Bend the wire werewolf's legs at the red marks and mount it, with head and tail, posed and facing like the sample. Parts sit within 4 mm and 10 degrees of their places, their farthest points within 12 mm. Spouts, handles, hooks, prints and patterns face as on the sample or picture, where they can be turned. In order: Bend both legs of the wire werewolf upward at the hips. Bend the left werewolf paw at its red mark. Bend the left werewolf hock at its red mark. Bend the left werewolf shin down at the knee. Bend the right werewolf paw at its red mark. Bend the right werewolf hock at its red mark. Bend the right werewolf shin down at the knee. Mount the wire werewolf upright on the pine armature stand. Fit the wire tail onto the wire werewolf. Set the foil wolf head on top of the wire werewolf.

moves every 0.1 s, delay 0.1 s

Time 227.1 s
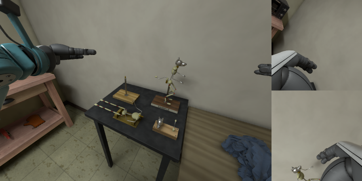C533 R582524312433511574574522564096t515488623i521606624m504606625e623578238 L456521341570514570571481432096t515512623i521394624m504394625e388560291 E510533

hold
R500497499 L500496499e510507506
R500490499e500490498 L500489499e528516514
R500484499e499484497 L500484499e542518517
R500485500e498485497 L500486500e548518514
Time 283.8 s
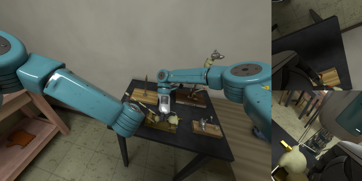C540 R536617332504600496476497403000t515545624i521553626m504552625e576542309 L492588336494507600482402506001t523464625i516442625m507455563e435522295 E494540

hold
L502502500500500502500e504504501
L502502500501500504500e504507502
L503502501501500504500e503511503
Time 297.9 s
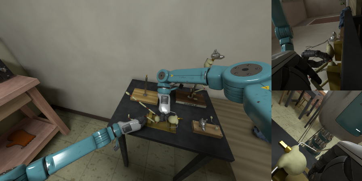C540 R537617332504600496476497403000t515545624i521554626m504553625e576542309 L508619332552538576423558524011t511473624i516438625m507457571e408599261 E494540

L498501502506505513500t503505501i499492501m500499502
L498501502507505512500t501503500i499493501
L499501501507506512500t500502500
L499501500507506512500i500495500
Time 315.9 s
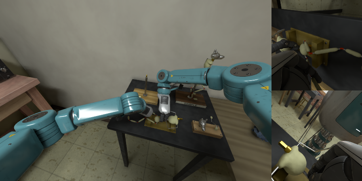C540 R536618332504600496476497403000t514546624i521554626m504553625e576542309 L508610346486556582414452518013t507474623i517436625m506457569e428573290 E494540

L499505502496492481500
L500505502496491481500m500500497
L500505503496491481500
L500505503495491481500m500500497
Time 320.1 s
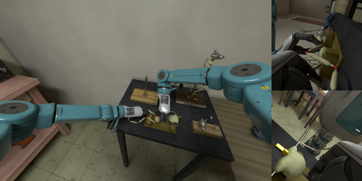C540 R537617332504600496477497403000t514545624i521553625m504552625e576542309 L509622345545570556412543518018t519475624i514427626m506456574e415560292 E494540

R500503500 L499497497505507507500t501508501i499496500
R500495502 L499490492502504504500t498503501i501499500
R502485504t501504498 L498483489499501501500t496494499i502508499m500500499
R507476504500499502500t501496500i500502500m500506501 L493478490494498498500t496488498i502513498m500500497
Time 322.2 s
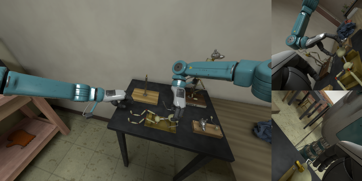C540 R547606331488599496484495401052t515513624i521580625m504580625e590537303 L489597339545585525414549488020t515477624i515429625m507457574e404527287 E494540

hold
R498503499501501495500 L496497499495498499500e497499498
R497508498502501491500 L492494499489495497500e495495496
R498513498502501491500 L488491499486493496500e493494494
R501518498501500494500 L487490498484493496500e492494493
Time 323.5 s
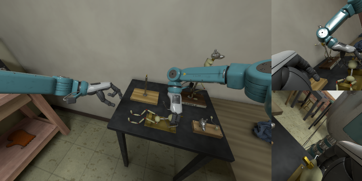C540 R548614330500600499482499402043t515517624i521575626m504573626e587539305 L476587335558581488432539438020t515477624i515429625m507457574e395522280 E494540

R500494500t501512498i500493499m500499499 L486490498482492496500i500501500e492497492
R500487500t501515498i500491499m500496499 L487491498482492495500t501493499i501505499m500500498e491498491
R500479500t501513498 L487490498483492495500t499500500i500500501m499500500e491500492
R500473500i499490498m500494499 L486491497483493495500t500496499i500503499m500500499e491500492
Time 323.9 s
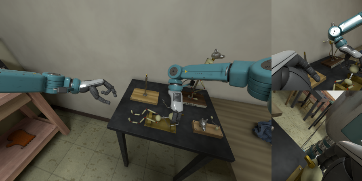C540 R548610329500600499482499402039t515520624i521574625m504574625e588537304 L471582334564573476442527423015t516474624i515431625m507457574e391520276 E494540

R500470500t501512498 L486491497483493495500t499501500i499500500m500500501e491501492
R500471500 L487492497483492496500t500498500i500503500e491502492
R500477500 L488492498485493496500t501494499i501506499m500500498e492501492
R500484500 L490492498488494497500t500502501i500500501m500500501e493501493
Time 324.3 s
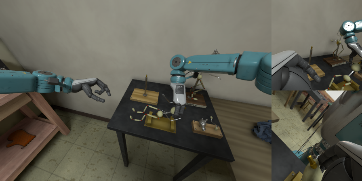C540 R548598330501600499482499402039t515520624i521574625m504573626e589531303 L465578332573560466453507412012t515472624i515433625m506457574e387521272 E494540

R500492500 L494496498492497498500m500500501e496499495
L499498499497499499500i499497501e499500499
Lt500502500
hold
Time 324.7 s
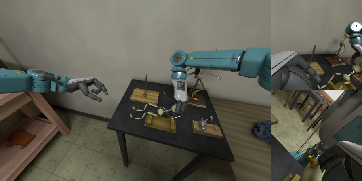C540 R548594330501600499482499402039t515520624i521574625m504573626e589529303 L463576332576554464457500410014t515474625i515432626m507457574e385521270 E494540

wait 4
L500499499
hold
hold
hold
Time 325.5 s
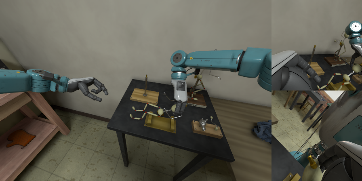C540 R548595330501600499482499402039t515520624i521574625m504573626e589529303 L463576331576554464457500410015t515474624i515432626m507457574e385521270 E494540

R499495503503496500500
R498490506506491499500
R496487507509487498500
R496485508510485498500
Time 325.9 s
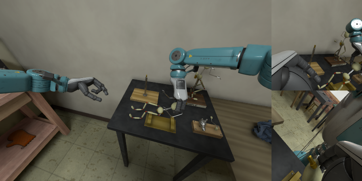C540 R547593331501600503488503401039t515520624i521574625m504573626e588527303 L463576331576554464457500410015t515474624i515432626m507457574e385521270 E494540

R496484510511484498500
R496483510511484497500
R496483510511484497500e493482497
R496484509510485497500
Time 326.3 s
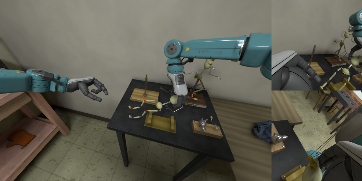C540 R545585336503598521515521403039t515520624i521574625m504573626e586521302 L463576331576554464457500410015t515474624i515432626m507457574e385521270 E494540

R496484509510485498500 L500500500
R496484510511484498500t500512498m501494498
R497485510511484498500
R497485510511484497500
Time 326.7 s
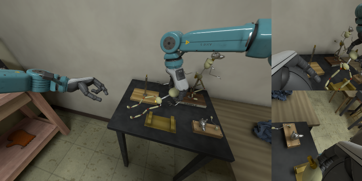C540 R544578341499593537538534414039t514520624i521574625m504573626e584515300 L463576331576554464457500410015t515474624i515432626m507457574e385521270 E494540

R497485510511485497500
R497486510511485498500
R497486510510484498500
R497486510510484497500
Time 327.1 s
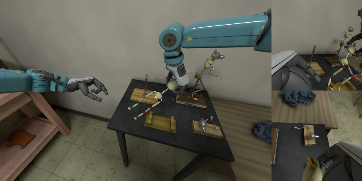C540 R542572346493586550557545432039t514520624i521573625m504573626e585510298 L463576331576554464457500410015t515474624i515432626m507457574e385521270 E494540

R497487510511484497500
R497487510511485498500
R497487510510485498500
R498488510510484498500e507493493
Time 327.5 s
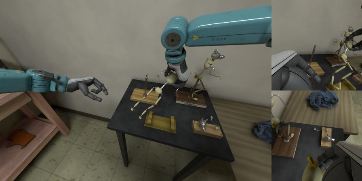C540 R540566351483578561573551455039t514520624i521573625m504573626e587508296 L463576331576554464457500410015t515474624i515432626m507457574e385521270 E494540

R498488511511484497500
R497488510511484497500
R497489511511484498500
R498490511510485498500 L500500501t500497500i500504500
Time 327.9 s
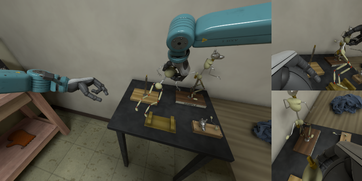C540 R539560356471568567583553482039t514520624i521573625m504573626e590506293 L463576331576554464457500410015t515474624i515432626m507457574e385521270 E494540

R498490511510485498500t502513498i500492499m500494498 L503497504500498500500t500495500i500507500
R498491511511484498500 L507494509500495499500t500495500
R498492511511484497500 L514489517500491499500t500495500i501507500
R498493511511484497500 L520486524500487498500t500496500i501506500
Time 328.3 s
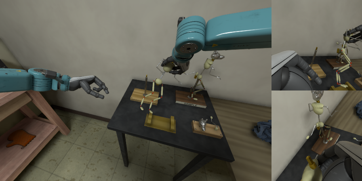C540 R537557360459560568586551507039t514520624i522573625m504573626e596507291 L464575334577554467460501408008t515470624i515438626m507457574e386521271 E494540

R498494512511484498500 L523483527500485498500t500496500
R498496512510485498500 L523482528500485498500t500496500
R498496512510485498500 L524481529501484498500t500499500i500503499
R497497512511484497500e512507494 L524482529501484497500t500495499i501506498m500500498
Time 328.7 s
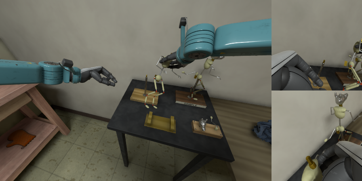C540 R535553366443551565582543538039t514520624i522573625m504573625e601510288 L475567347584552485482501402000t515465624i516444626m506457574e391518275 E494540

R498498512511484497500 L524482528500484497500t500498500i500499500m499500500
R498498512511484498500t503513498 L524482529500484497500
R498499512510484498500 L524481529501484498500m500500501
R498500512510485498500 L524482528500484498500e522502515
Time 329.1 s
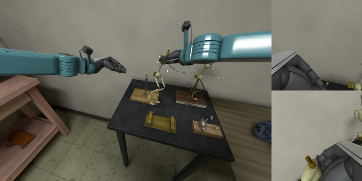C540 R534552371430543558571532563039t515520624i522573625m504573625e606514286 L486558360588548506506502400000t515463624i516444625m506457574e399516280 E494540

R498501512511485498500 L524482528500484497500e521509516
R497501512511484497500 L524484528500485497500e523513517
R497501513511484497500 L525482529501485498500
R497501513510484498500e503518504 L525483528500485498500
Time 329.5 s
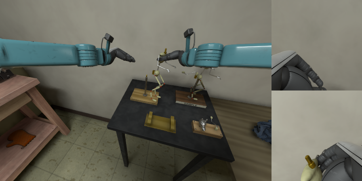C540 R532552376420538546555517582039t516520624i522573625m504573625e610519286 L496551373586545526528501404000t515463624i516444626m506457574e409518287 E494540

R496500513510485498500e503521505 L524484525500488499500
R495500513510486498500e499518506 L522487521500493501500e534503511
R490500512509488498500e494514510 L520490517499499502500
R483502512507491499500e489510513 L517497513498504504500
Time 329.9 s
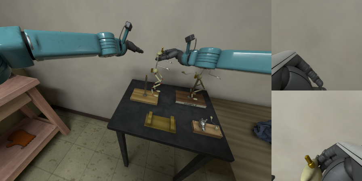C540 R530552381412535533536503593039t516520624i522573625m504573625e610526288 L506545384581546537541500409000t515463624i516443626m506457574e424518292 E494540

R477501511504494500500e485508515 L516496508499509506500
R474502508502497500500e483509516 L515498504498512507500
R480505506t500513498e487509512 L513499503498513506500
R490508503e494512507 L512501502498513506500
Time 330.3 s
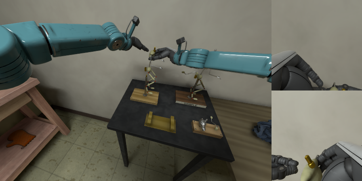C540 R520553385410534528528497596039t516520624i522573625m504573625e605530294 L513544386581553524528500404000t515463624i516444626m506457574e435518294 E494540

R497505501e499509502 L508502501499509504500
R500502500e499502501
L500499499
hold
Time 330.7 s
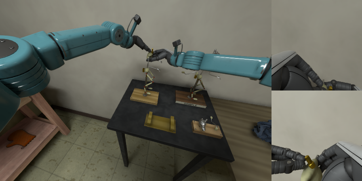C540 R518555386410534528529497596039t515520624i522573625m504573625e603533296 L515545386581557515518500402000t515463624i516444626m506457574e439524296 E494540

hold
hold
hold
R501500499
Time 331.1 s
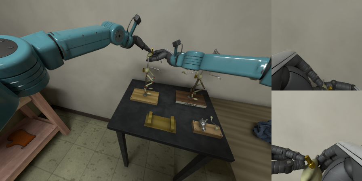C540 R518555385410534528529497596039t515520624i522573625m504573625e603533296 L515545386581557515518500402000t515463624i516443626m506457574e439524295 E494540

hold
hold
hold
R499500501500499499500e499502501 L500501500500500499500
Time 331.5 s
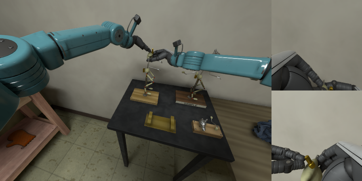C540 R519555385410534528529497596039t515520624i522573625m504573625e603533295 L515545386581557515518500402000t515463624i516444626m506457574e439524296 E494540

R499501501 L499501501499500498500
R499502501500499500500 L499501501499500498500
R499501501500498500500 L499502501499500498500
R499503500 L500504500
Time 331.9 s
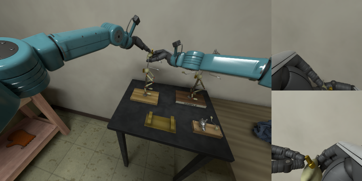C540 R518556386410535527527497596039t515520624i522573625m504573625e603534296 L515545387582555515518499402000t515463624i516444626m506457574e439525296 E494540

R500505500 L501506500
R500507500 L502507499
R501507500500500501500 L502507499
R502505499501500503500 L503505499
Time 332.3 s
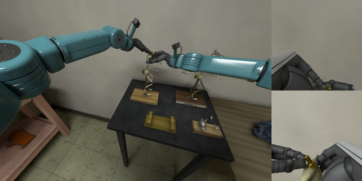C540 R518559386410535526526497596039t515520624i522573625m504573625e603535296 L516548386582555514518498402000t515463624i516443626m506457574e438526296 E494540

R503503499502500504500 L505504498501500502500
R503502499 L506504498501500503500
L504503499501500502500
L502501499501500501500
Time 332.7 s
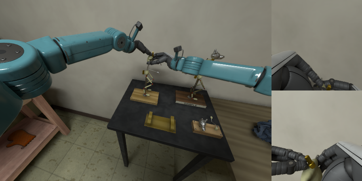C540 R519559385409531526527496596038t515520624i522573625m504573625e604541295 L517549386581557515518499402000t515463624i516443626m506457574e439526296 E494540

Re500505500
Lt499500500
hold
hold
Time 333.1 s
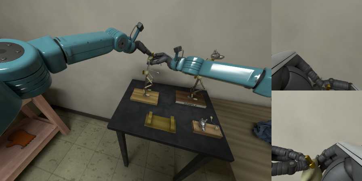C540 R519560385409531526527496596038t515520624i522573625m504573625e604542295 L518550386581557515518501402000t515463624i516443626m506457574e440526296 E494540

hold
hold
R499501500
hold
hold
Rt499513498
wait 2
R499503500 L500504501
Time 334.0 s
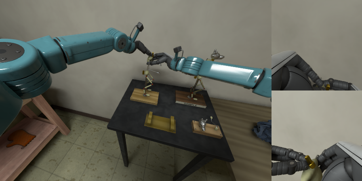C540 R519560385409531526527496596038t515520624i522573625m504573625e604542295 L518550386581557515518500402000t515462624i516443626m506457574e440526296 E494540

R500505501 L500508501
R500506501 L500510500
R500506501 L500511500
R499505500e500510500 L500512500
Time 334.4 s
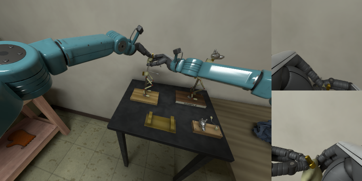C540 R519562385409531526527497596038t515520624i522573625m504573625e604544295 L518552386581557515518500402000t516462624i516443626m506457574e439527296 E494540

R499504500e500511500 L501513501t498501500
R500502501 L501513501t497501500
L501515500
R499501501 Lt495500500i499499500
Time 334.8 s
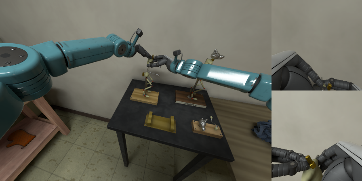C540 R519563386409531526527496596038t514520624i521574625m504573625e604547296 L518554386582556516518501402000t518463625i517445625m506457574e439528297 E494540

hold
Lt494500499
Lt493500499i498498500
Rt501509499i499493499m500495499
R499502502t500503500i500498500m500498500 L501513501t494499499i498499500
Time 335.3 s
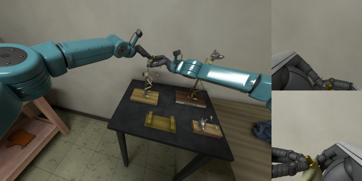C540 R519563386409531526527496596038t514520624i522574625m504573625e604547296 L518554386582555516518502402000t518464624i517445625m506457574e438528297 E494540

Rt500499500i500501500m500501500 L501511501t497495499i500503499m500500499
R499503502t500499500i500501500m500501500 L501509501t498491497i501508497m500500497
Rt500498500i500502500m500502500e500507499 L501507501t499487496i502511496
R500502501t500498500i500502500m500503500 L500505501m500500497
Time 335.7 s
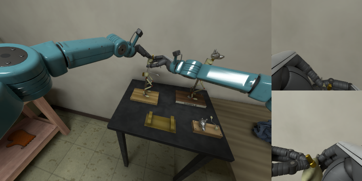C540 R519563385409531526526496596041t514519624i522575626m504574625e604547296 L518554386581556516518501402000t518463624i517446624m506457572e439528297 E494540

R502502501t500494500i500505500m500506500 L500502500t498490497i501507498m500500498
R507500499i500506500m500506500 L500500500t497497498i500500499m500500499
R513498497t501496500 L498497501t497507500i499491501m500500502
R522496494i500502500 L495492501t497514501i498484502m500501503
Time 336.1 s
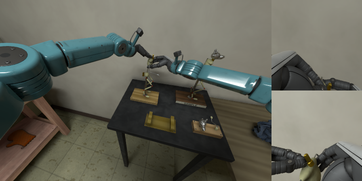C540 R521564385409531526527496596052t514514625i522581626m504581626e605549294 L518554386581557515518500402000t518460623i517448623m506457570e439528296 E494540

R529496490500501501500 L489488499i498486502m500500502e491490498
R531496480501501503500 L475489492500501500500m500500502e472486495
R529499470502501505500 L462493485500503500500e454487493
R524502463503502507500 L459500479500505500500
